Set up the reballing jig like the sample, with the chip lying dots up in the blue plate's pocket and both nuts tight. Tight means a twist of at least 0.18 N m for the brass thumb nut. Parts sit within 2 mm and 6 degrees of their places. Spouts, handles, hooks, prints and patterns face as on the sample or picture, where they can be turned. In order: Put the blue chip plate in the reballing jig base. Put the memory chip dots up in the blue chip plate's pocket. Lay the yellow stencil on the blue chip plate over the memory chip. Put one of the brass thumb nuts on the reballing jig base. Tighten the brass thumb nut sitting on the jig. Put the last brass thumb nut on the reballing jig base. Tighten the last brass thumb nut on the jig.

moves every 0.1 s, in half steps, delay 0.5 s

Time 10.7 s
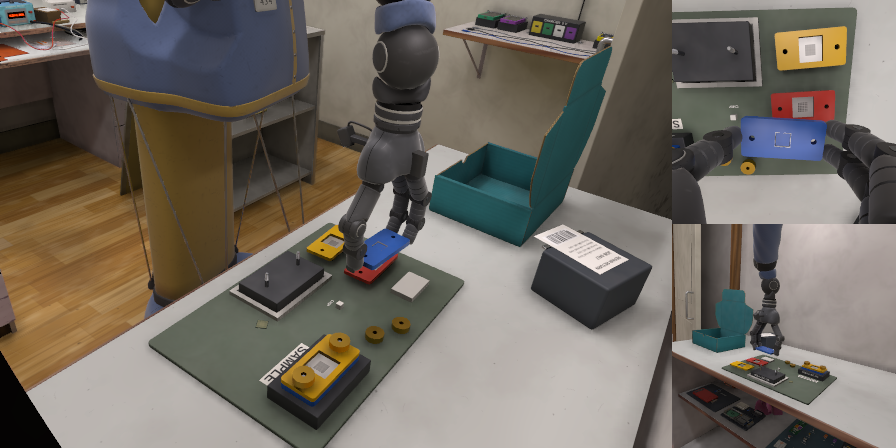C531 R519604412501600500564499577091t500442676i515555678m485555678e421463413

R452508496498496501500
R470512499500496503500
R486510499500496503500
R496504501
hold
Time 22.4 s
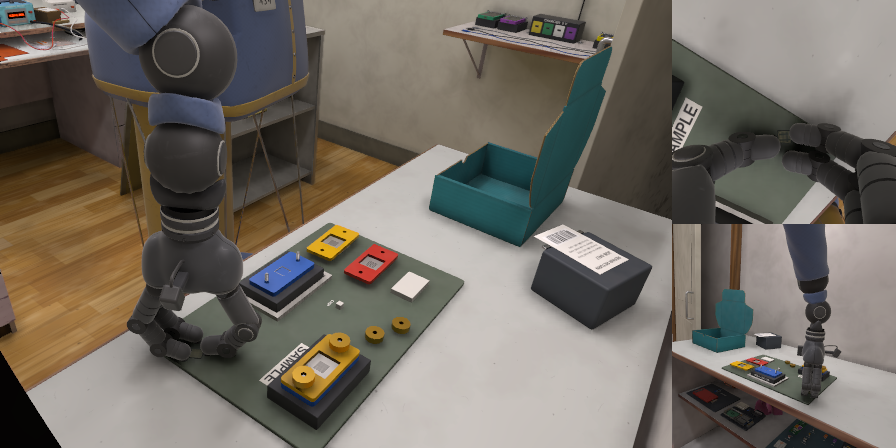C531 R468623373500600500401500511005t500485659i515515660m485509659e394465416

R561484593501526502500
R561496593500526500500e531506487
R556502587500524500500
R549506576502524499500
R539514561502524499500
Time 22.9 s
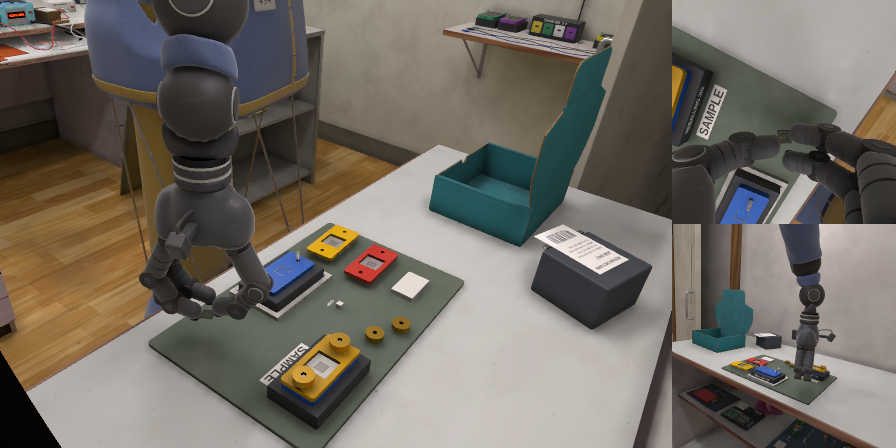C531 R474610383501600499403501525005t500485658i515515661m485509659e392458420

R528520545502522499500
R515520527502516499500
R505516512500512497500
R500508503
R498502501500502500500
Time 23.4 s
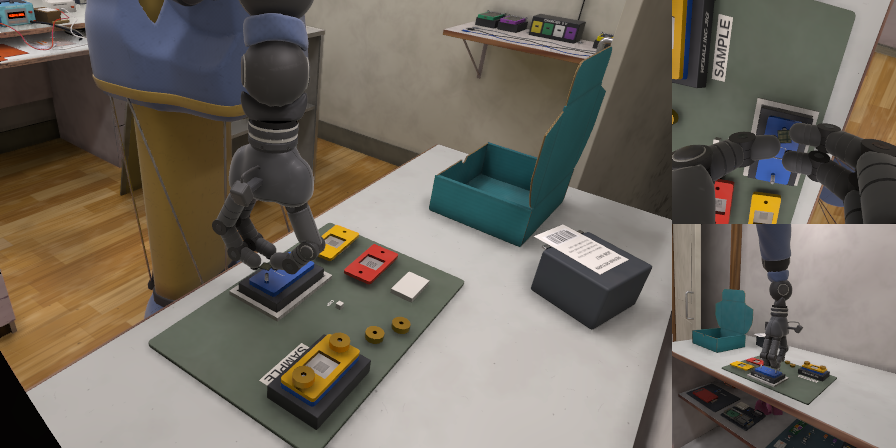C531 R489610405500600499412500548005t500485658i515515661m485509659e402459417

hold
hold
hold
hold
hold
